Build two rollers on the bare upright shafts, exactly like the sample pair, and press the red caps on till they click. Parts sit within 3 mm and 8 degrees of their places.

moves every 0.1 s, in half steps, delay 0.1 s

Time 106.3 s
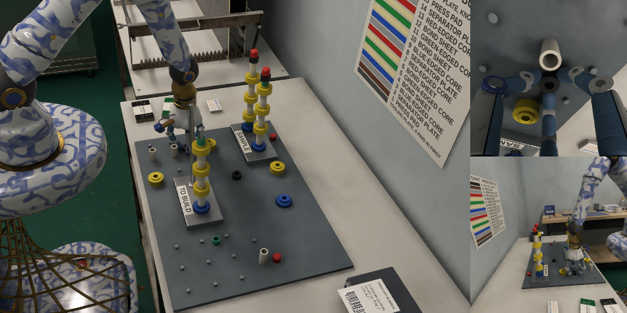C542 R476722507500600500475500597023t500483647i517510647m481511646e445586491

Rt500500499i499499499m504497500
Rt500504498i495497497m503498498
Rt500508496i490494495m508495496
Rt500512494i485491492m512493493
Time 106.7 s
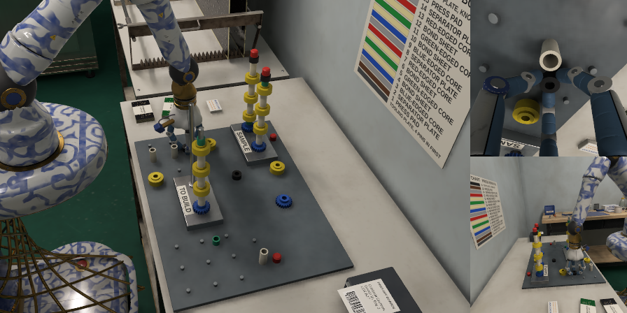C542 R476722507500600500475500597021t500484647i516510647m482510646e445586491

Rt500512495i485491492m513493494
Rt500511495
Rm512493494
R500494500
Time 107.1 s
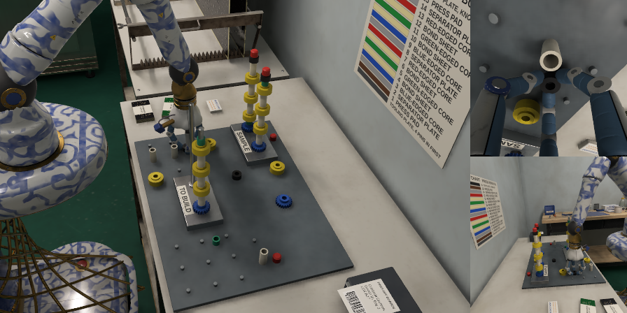C542 R476722507500600500475500597019t500485646i516510647m483510646e445586491

R502470499
R503440497
R510416487
R517404478
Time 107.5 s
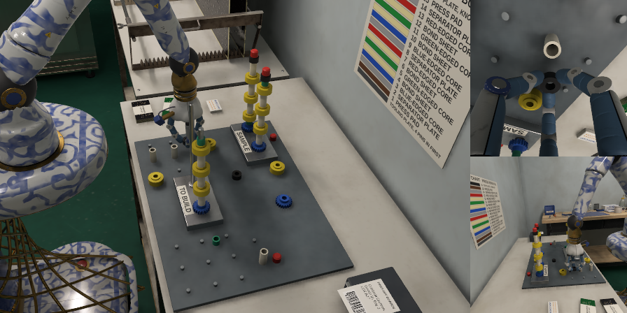C542 R477710506500600500474500597019t500485646i516510647m483510646e439578486

R525404466500502500500
R531406456500504500500
R533408451499506503500e465466463
R533410449499506503500
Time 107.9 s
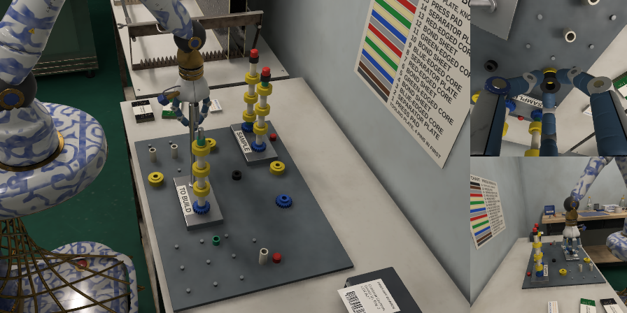C542 R484689497500600500477500597019t500485646i516510647m483510646e430569476

R530410448500506500500
R527408445500506500500
R522408445498506501500
R520410444498506501500
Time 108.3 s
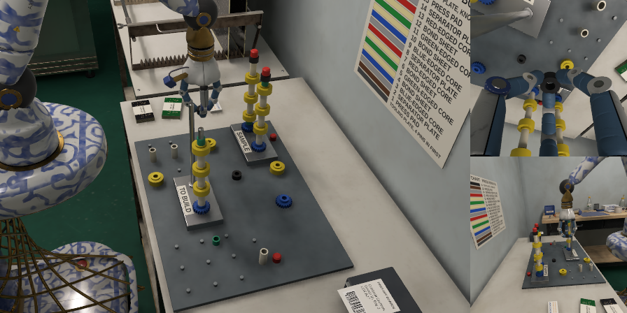C542 R489669485500600500481500598019t500485646i516510647m483510646e422563469

R516410441498506501500
R513412438500506500500
R507420430500506500500
R503430420498506501500i486490492m513494494
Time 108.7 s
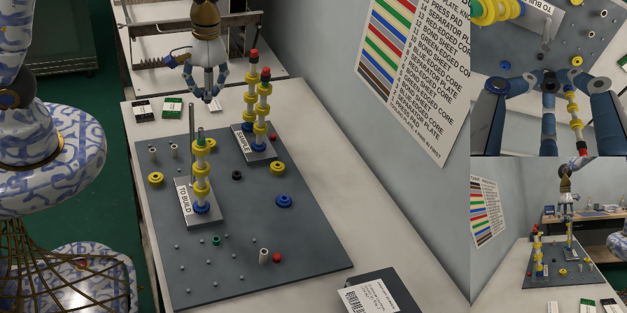C542 R492650471501600501486500599019t500485646i516510647m483510646e416560463

R498450409499506503500
R494472405
R490502411500504500500
R490524426
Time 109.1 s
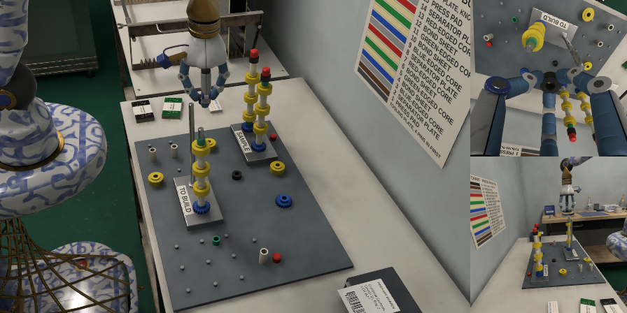C542 R491644452500600501489499599019t500485646i516509647m483511646e413559458

R494534455498502501500
R497532482
R498520496
R500506500
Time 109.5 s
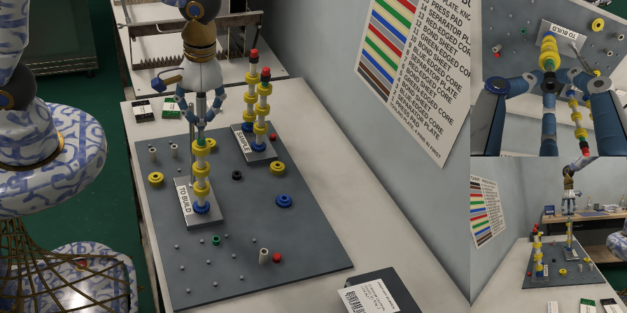C542 R490650446500600500490500600019t500485646i516509647m484511646e415560458

hold
hold
R501502502
R500506500
R500508500
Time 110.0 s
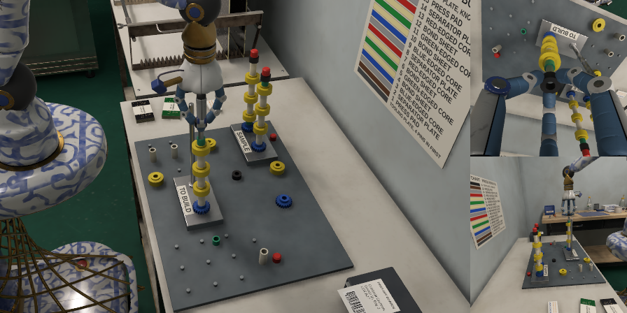C542 R490651446500600500490500600019t500485646i516509647m484511646e415560458

R500510500
R500510500
R500508500
R500508500
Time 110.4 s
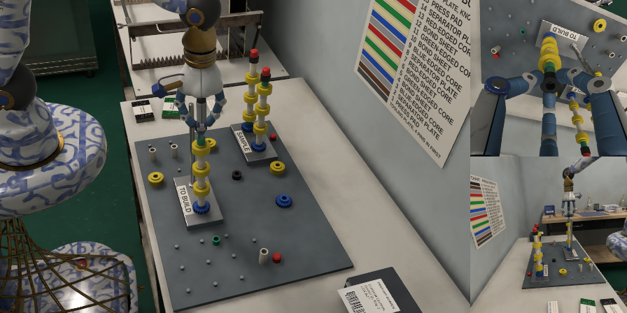C542 R490653446500600500490500600019t500485646i516509647m484511646e416560458

R500510500
R500510500
R500510500
R500510500
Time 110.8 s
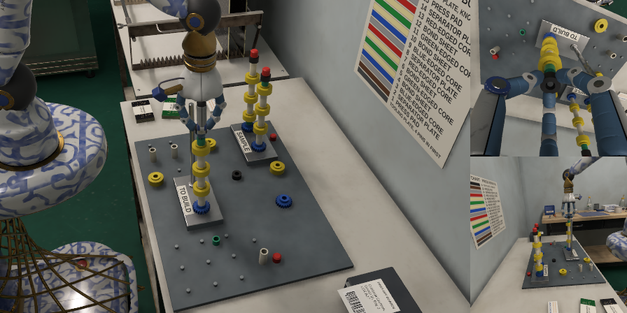C542 R490655446500600500490500600019t500485646i516509647m484511646e417560458

R500510500t501510495i485492492m512492494
R500510500
R500508500
R500506500
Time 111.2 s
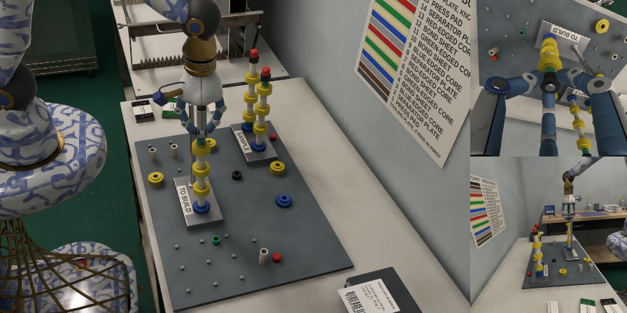C542 R490657446500600500490500600019t500485646i516510647m483510646e418561458

hold
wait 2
R500500500t500505498i492495496m506497497
R500502500t500499500i499500500m501500500
Ri501500500m499500500
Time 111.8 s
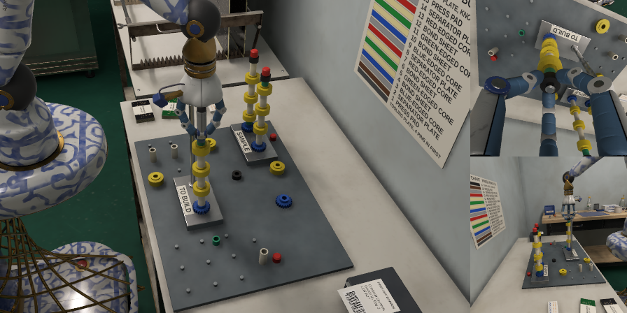C542 R490658446500600500490500600021t500484647i516510647m482510646e418561458

Rt500499500i501501500m499501500
R500494500t500498500i502501500m498501500
R500488500t500498500m498501500
R502476499t500490500i507504500m493504500
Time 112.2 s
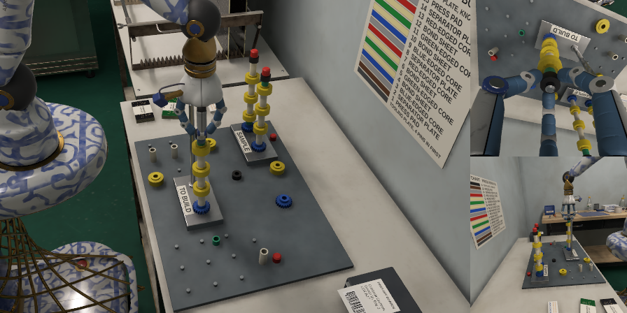C542 R490657446500600500490500600026t500481647i518511647m480511646e417560458

R505466496500502500500t500489500i508504499m492505500
R517466488500504500500m495503500
R534474479500504500500t500496500
R555496466500506500500
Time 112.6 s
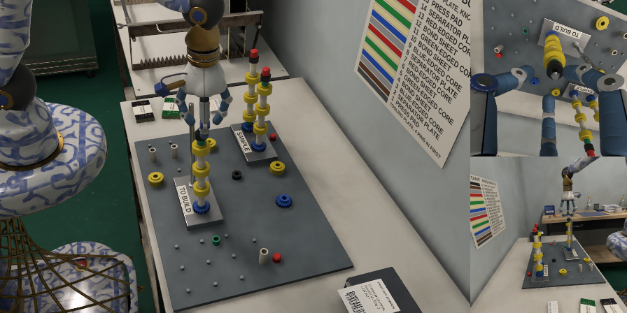C542 R494650443500600500492500600043t500471647i526515646m474515646e419561457

R566520457500510500500
R570546455500512500500
R566564457499514498500e581546496
R559576460499514498500
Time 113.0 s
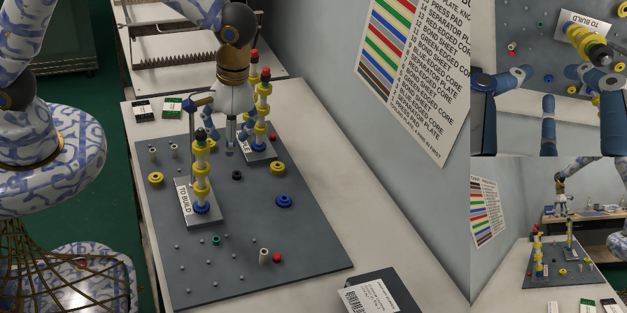C542 R509659434499600500501500600044t500470647i526515646m474515646e436569456

R554582464499514498500
R552584463499516498500
R550586464499516498500
R550588464498516496500
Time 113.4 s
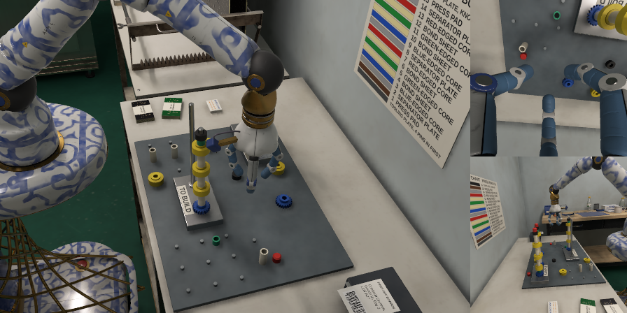C542 R520677426499600501512500599044t500470647i526515646m474515646e451582452

R548588464498516496500
R546588465499514498500
R543590469499514498500
R538592471499512498500
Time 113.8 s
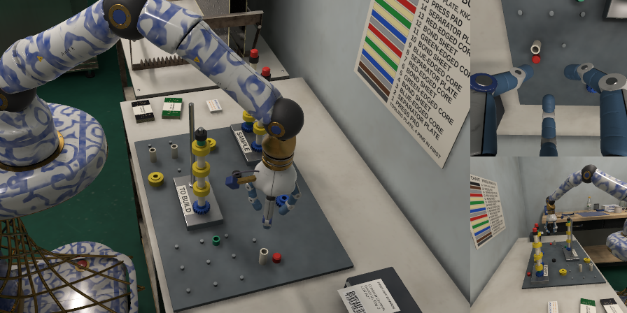C542 R530696419499600500523500597044t500470647i526515646m474515646e463598447

R529588477499510498500
R518574486
R507554495
R502528499499502498500
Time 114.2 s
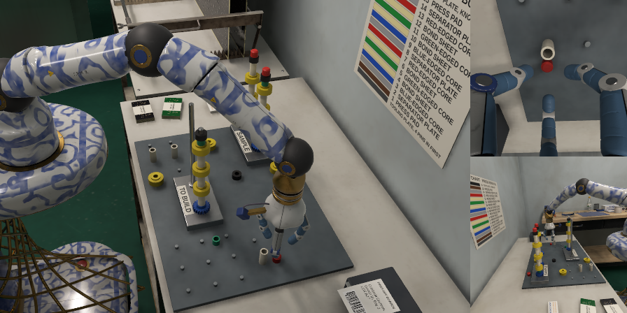C542 R534712415499600500527500596044t500470647i526515646m474515646e469611443

R502508499
hold
hold
R499510498t500506500i496498500m504498500
R498522496
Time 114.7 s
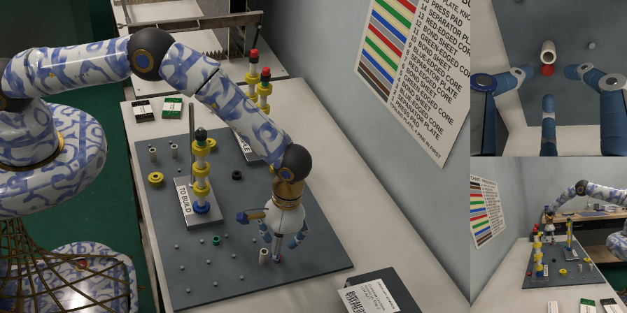C542 R535713415500600500528500596044t500470647i526515646m474515646e469612443

R499530498t500506500m504498500
R500532500t500506500i496498500m504498500e508522503
R500528500t500505500i496498500m504498500e508520508
R500518500t500505500i496498500m504498500e504512500
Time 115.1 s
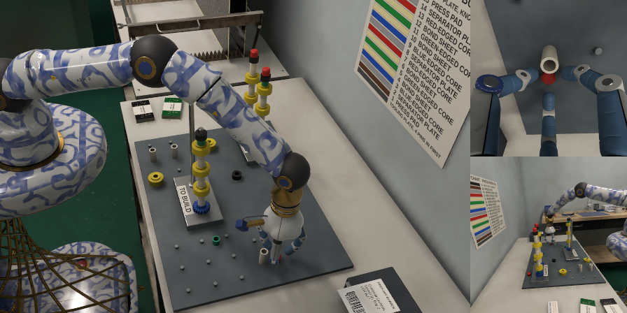C542 R534720415500600500528500596031t500479647i521513646m479513646e471617443

R500510500t500505500i496498500m504497500
Rt500505500i496498500m504497500
Rt500505500i496498500m504497500
Rt500506500i496497500m504498500
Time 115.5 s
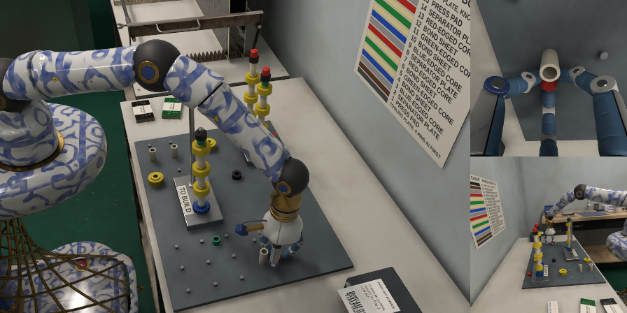C542 R535722415500600500528500596020t500485647i517510646m483510647e471617443

Rt500506499i496497500m504497500
Rt500503498i499499499m502499499
Rt500506496i494496496m507496496
Rt500510495i489493494m512493493
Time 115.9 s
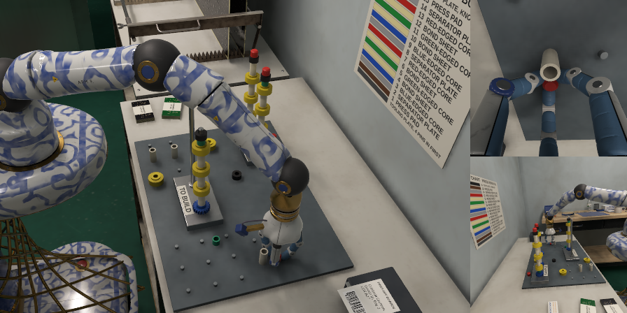C542 R535722415500600500528500596016t500487647i515509647m485509647e471617443

Rt500511494i487492493m514492492
Rt500511495i487493493
R500494500
R500474500t500510495
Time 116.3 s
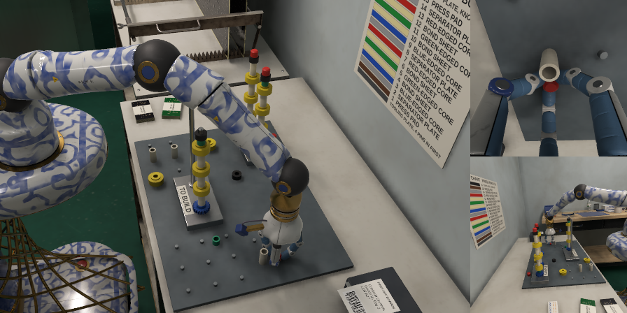C542 R535722415500600500528500596014t500488646i514508646m486509646e471617443

R501450502500498500500
R497428508500496500500
R492412517500494500500
R482404523500490500500
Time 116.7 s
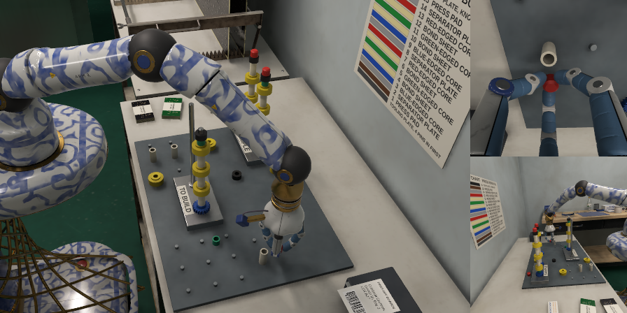C542 R534710416500600500526500596014t500488646i514508646m486509646e467607445

R472404525501488502500
R463408526501488502500
R458410529501488502500e453426528
R455410532501488502500
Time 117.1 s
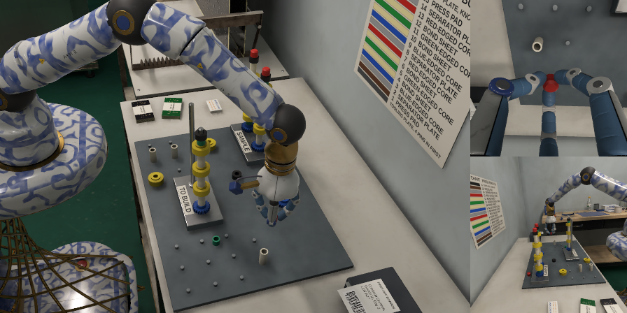C542 R528689421501600500518500598014t500488646i514508646m486509646e458590450

R453412533501486502500
R450414530501486502500
R449414533501486502500i487494493
R449416533501486502500
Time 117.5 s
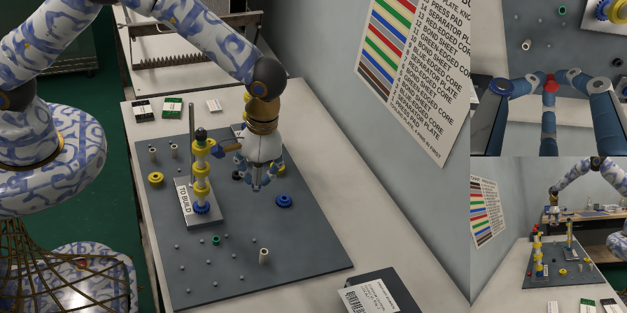C542 R517670428501600500508500600014t500488646i514508646m486509646e444575454

R445418534501486502500
R443420535501488502500
R440426538501488502500
R437440540499488503500
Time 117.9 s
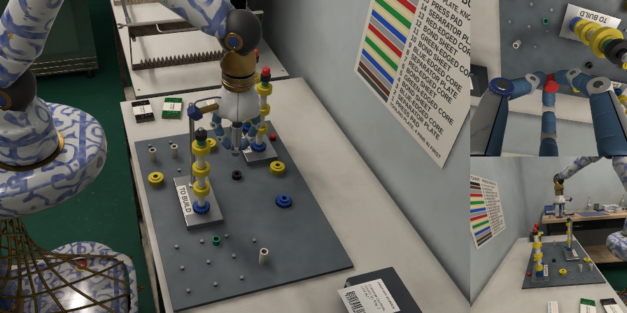C542 R505653436501600500498500600014t500488646i514509646m485509646e428565457

R436456543499490503500
R444484537501494502500
R457508527501496502500
R477524516
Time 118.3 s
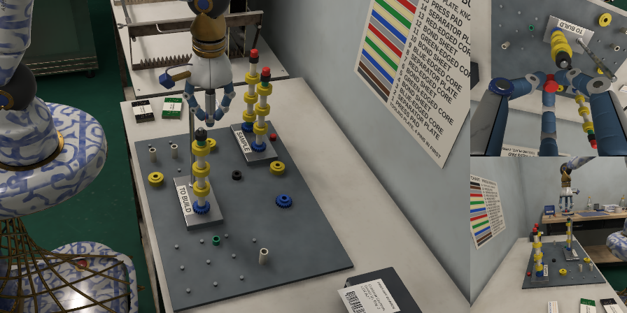C542 R492646444501600500492500600014t500488646i514509646m485509646e414560458

R491528508501498502500
R496520502
hold
hold
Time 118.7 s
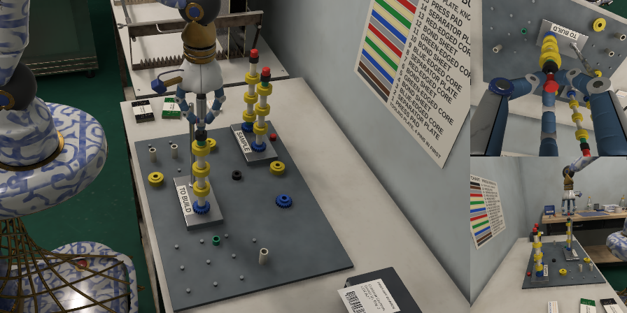C542 R490651445500600500490500600014t500488646i514509646m485509646e415560458

hold
hold
R500504500
R499508498
R499508498
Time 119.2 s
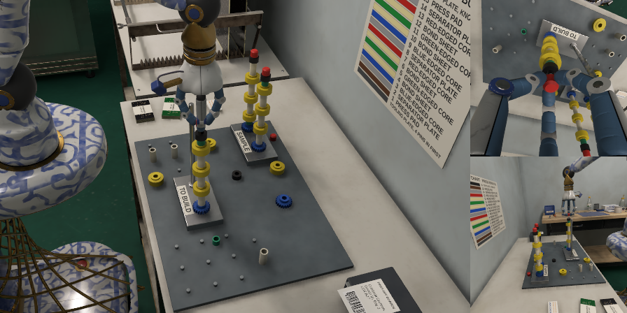C542 R490651445500600500490500600014t500488646i514509646m485509646e415560458

R500508500t500509496i487495494m515492492
R500508500
R502508499
R500508500
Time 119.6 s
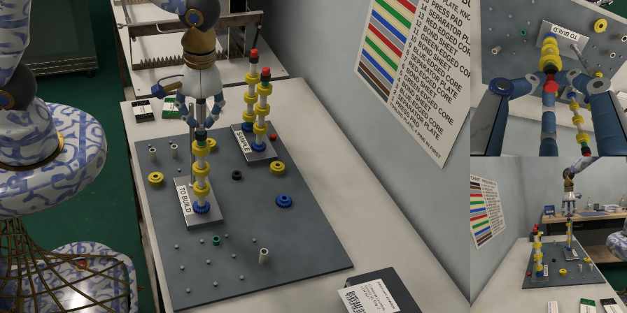C542 R490653445500600500490500600014t500488646i513510646m485509646e416560458

R500510500
R500506500
hold
hold
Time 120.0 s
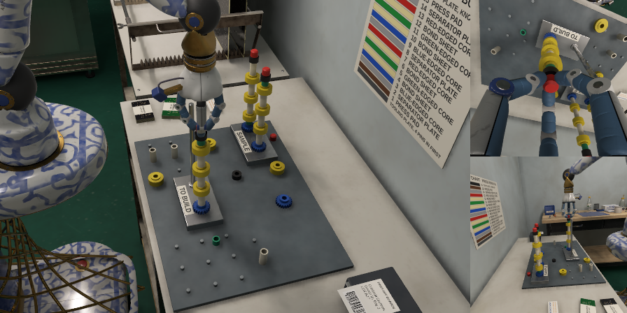C542 R490654445500600500490500600014t500488646i513510646m485508646e416560458

R500502500t500504498i494496497m508496496
Rt500501500i499500500m501500500
Rt500499500i501501500m499500500
R500498500t500498500i501501500m499501500
R500492500t500498500i502501500m499501500
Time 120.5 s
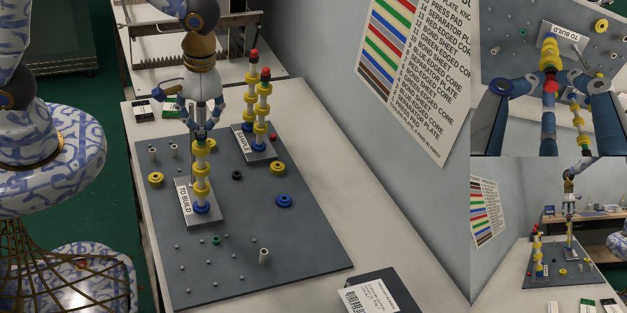C542 R490654445500600500490500600017t500487647i515510646m484509647e416560458

R500486500t500497500i502501500m498501500
R502484504t500492500i505502500m496502500
R503486507m497502500
Ri502500501m499500500
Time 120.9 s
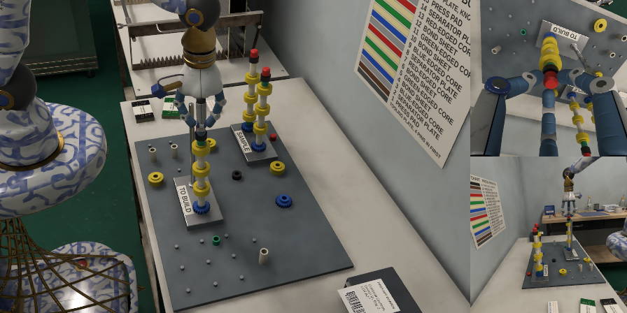C542 R490652446500600500490500600026t500481647i518512646m481511647e415560458

hold
hold
Rt500506500i496497500m505498500
R498502501i495496500m505498500
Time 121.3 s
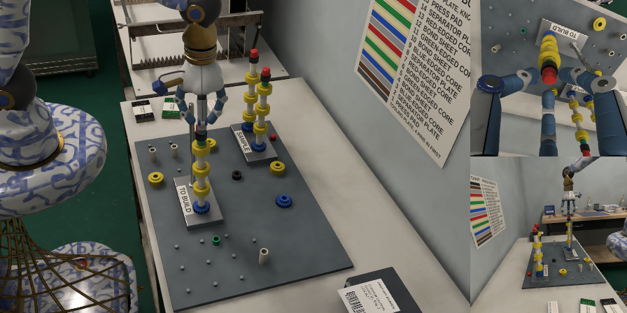C542 R490651446500600500490500600026t500479647i518511647m481510647e415560458

Rt500506500i495497500m505497500
R500500500t500506500i495497500m505497500
Rt500505500i495497500m505497500
Rt500501500i495497500m505497500
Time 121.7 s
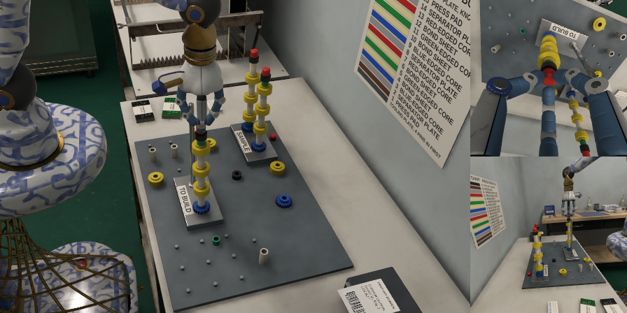C542 R490652446500600500490500600013t500486647i513508648m487507647e415560458

Rt500502499i498498499m501499499
Rt500508496i491495494m508495495
Rm508496495
R500502500i492496496
R500506500i494496497
R500510500t500506498
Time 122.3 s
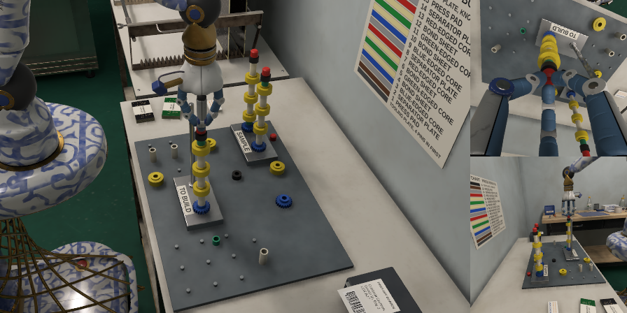C542 R490652446500600500490500600007t500489646i511506646m490506646e415560458

R500518500
R500526500
R501530502
R501536502
